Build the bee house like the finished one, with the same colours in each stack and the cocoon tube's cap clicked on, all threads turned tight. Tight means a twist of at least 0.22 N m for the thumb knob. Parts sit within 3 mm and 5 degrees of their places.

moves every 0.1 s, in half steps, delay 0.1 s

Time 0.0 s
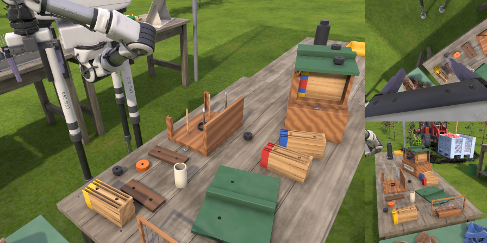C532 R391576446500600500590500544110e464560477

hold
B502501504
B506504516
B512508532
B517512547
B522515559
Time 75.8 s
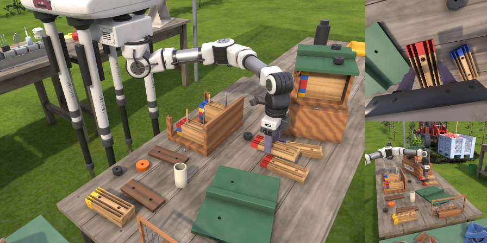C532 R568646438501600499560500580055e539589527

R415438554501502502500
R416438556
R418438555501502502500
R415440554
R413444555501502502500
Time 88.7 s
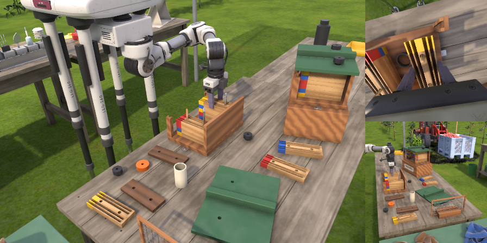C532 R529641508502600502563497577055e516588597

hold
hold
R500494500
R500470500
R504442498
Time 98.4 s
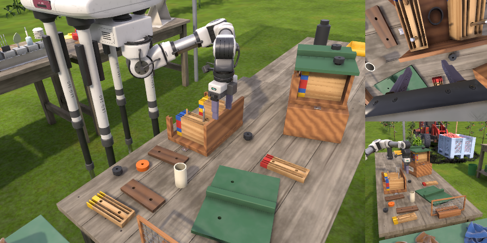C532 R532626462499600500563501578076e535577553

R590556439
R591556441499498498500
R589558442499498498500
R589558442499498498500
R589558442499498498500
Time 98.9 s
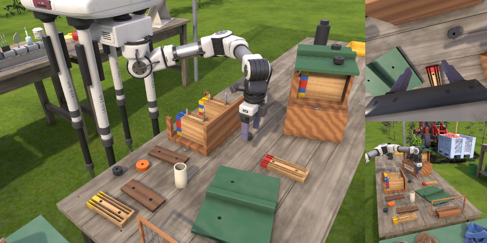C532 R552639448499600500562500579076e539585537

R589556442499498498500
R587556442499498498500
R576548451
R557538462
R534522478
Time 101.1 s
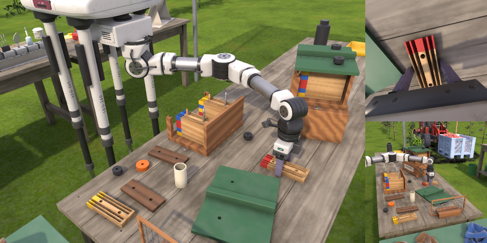C532 R578664431500600500562500578061e537601512

hold
R499484503
R497460504
R487440522
R470432547
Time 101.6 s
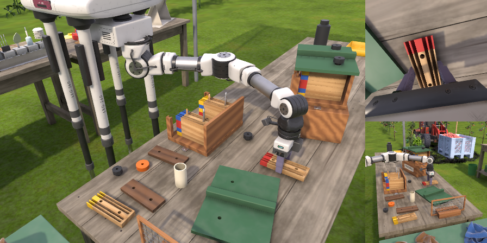C532 R578661432500600500562500578055e537599513

R459432570
R453432575
R450436579
R450438579
R450438579
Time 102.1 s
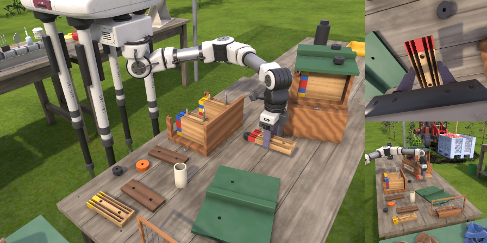C532 R568644447500600499562500578055e539589533

R450438579
R449438577
R449438577501502502500
R450440579
R449446582
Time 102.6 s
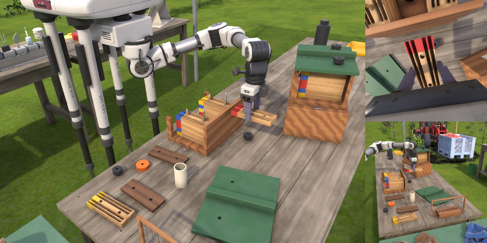C532 R555629467500600499562500578055e536580555

R447456585
R444466589
R443478591
R441488592502500499500
R441496592e447504590
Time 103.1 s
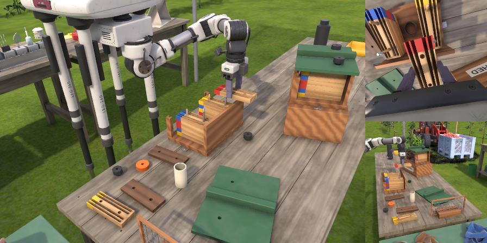C532 R542618488500600499563500578055e527576577

R442498590501502502500e441506588
R454504573
R472516543
R489520519
hold
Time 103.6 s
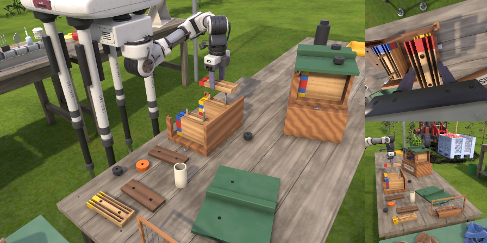C532 R530619507500600500563500577055e515578595

hold
hold
R500500500
R500504500
R498510501
R498518501
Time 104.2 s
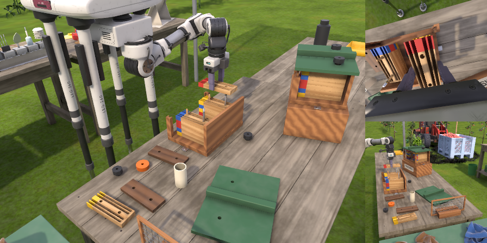C532 R529621508500600500563500577055e515579596

R500524500
R502532499
R500538500
R500544500
R500546500
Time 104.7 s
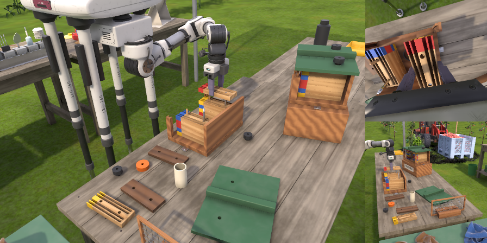C532 R529628508500600500563500577055e515583596

R500540500
R500532500
R500518500
R500506500
hold
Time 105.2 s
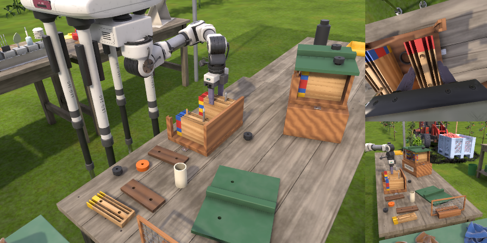C532 R529637508500600500563500577055e516587597

hold
R500500500500500500513
hold
hold
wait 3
R500486500
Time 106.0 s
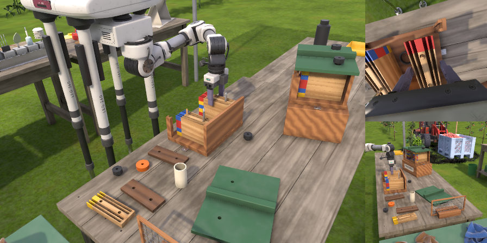C532 R529637508500600500563500577068e516587597

R500460500
R491438487500500500508
R473432464
R456446439e528446445
R443468421500498500500
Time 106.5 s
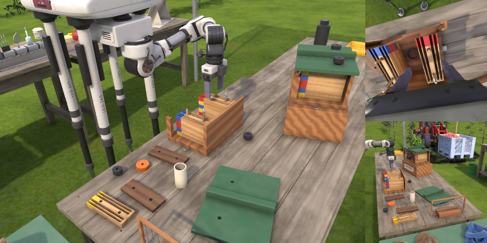C532 R526625504500600500563500577076e517582594

R435484412
R434490408500498500500
R433498411500498500500
R432514413e540486397
R431528416498498501500e542510392
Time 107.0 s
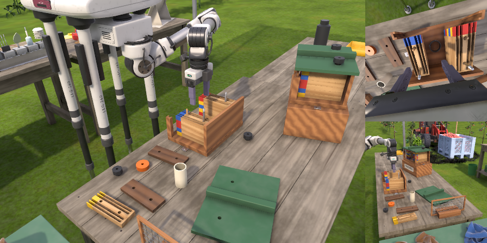C532 R509622481500600500562499579076e527570572

R431532416498498501500e535508386
R431532416e529516380
R429530417500498500500e524524374
R428532415e513520375
R430532414498498501500
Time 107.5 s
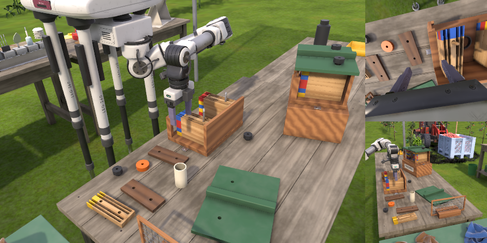C532 R491630460500600501561499580076e535573542

R431532416498498501500
R431532416498498501500
R431532416498498501500
R431532416
R428530415500498500500
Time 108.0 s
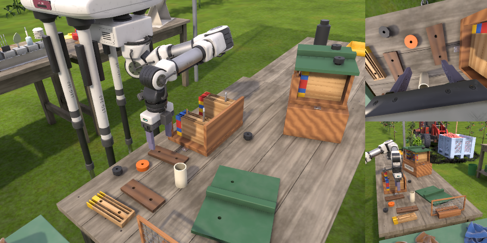C532 R473638438500600500559500581076e532574511

R430530414500496500500
R431532416
R431532416
R431530416497498499500
R430530414
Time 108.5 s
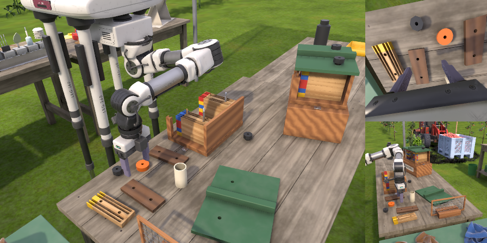C532 R455646417500600501558499582076e519578484

R431532416498498501500
R432532418498498501500
R442526429498498501500
R458520447
R478512469
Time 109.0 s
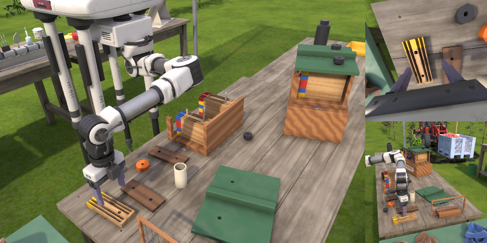C532 R439654397500600500556499583076e501585464

R493504486
R500500496
hold
hold
R500520500
R499540498500502500500
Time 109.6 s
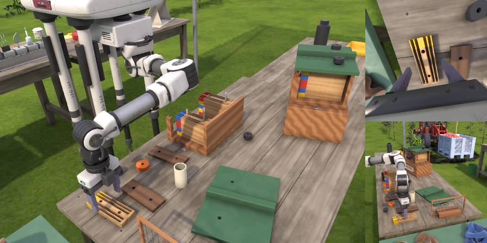C532 R437655394500600500556500583076e497586461

R499548498
R499538498
R500522500
R500510500
hold
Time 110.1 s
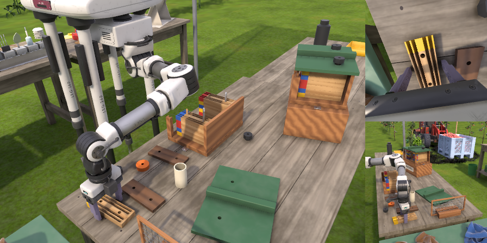C532 R437664394500600500557500582076e497591460

R500500500500500500468
hold
hold
hold
hold
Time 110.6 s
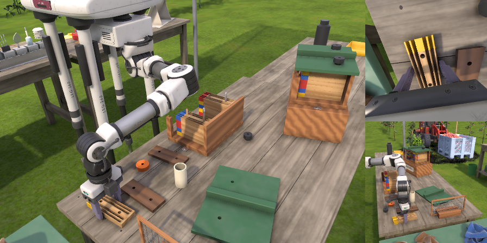C532 R437664394500600500557500582058e497591460

hold
R500494500
R502474504
R507452510
R529444535500502500500
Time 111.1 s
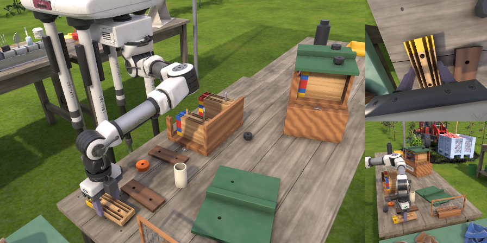C532 R437661394500600500557500582055e497590460

R551450562
R565456579500502500500
R566460583
R565462584503502501500
R566464583
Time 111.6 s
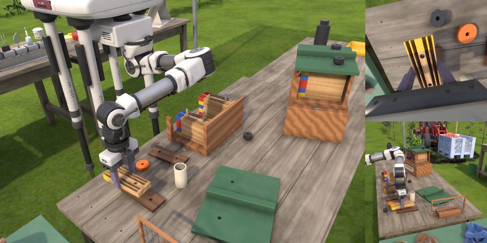C532 R450649411500600499558501582055e511581474

R566464583502504499500
R566462583
R566462581
R566462583501502502500
R566462583
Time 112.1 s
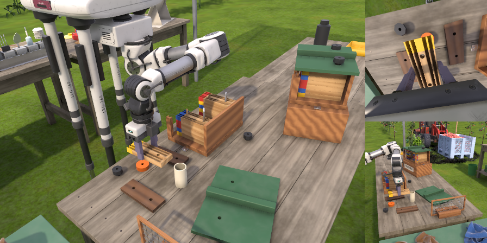C532 R467640432500600499560500580055e526575496

R566462583502502499500
R566462581502502499500
R566462581e519490614
R566462581500502500500e514494616
R566462583e507500615
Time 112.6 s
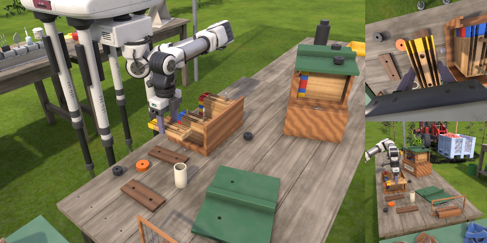C532 R482631450500600499561501579055e534572525

R566462581502502499500e501506614
R567462580502502499500
R565462579
R560466575500502500500
R543486554
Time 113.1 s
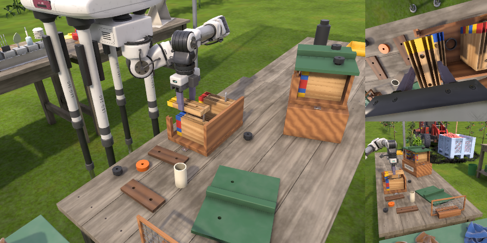C532 R500620473500600499562501578055e534574554

R525508528503502501500
R509512509
R504506503
hold
R500500500
